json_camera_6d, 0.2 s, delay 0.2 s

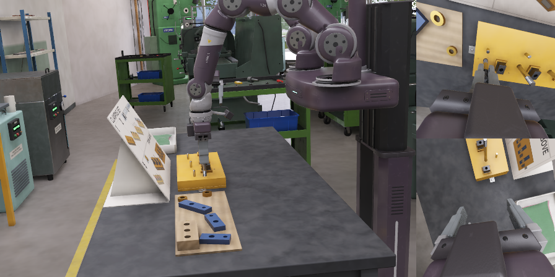R -3 -143 1844, 0 97 -26, -100 0 0, 94. L -13 63 1482, 6 97 24, -7 -24 97, 11. Base. Camera 506, -6 -97 -24
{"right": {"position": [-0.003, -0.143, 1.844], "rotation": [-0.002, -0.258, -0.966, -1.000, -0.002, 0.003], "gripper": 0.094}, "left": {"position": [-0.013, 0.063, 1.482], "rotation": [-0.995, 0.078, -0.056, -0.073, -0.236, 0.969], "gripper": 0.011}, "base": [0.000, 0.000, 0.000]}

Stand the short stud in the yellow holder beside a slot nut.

{"right": {"position": [-0.004, -0.143, 1.844], "rotation": [-0.002, -0.258, -0.966, -1.000, -0.002, 0.003], "gripper": 0.094}, "left": {"position": [-0.012, 0.072, 1.484], "rotation": [-0.995, 0.078, -0.056, -0.073, -0.236, 0.969], "gripper": 0.007}, "base": [0.000, 0.000, 0.000]}
